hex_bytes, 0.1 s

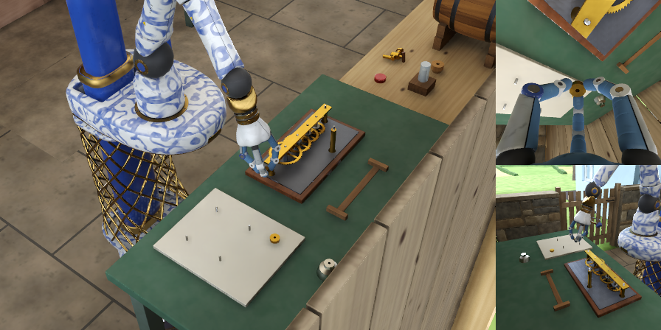R 0 1155 1151, 25 94 -24, 83 -34 -44, 20, tips 0 -19 145, 15 8 145, -15 9 145. Base. Camera 2094, -3 70 71, 100 4 0

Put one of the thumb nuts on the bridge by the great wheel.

9057B97C48EC8447F4F6C800800800800800800800800800800800800
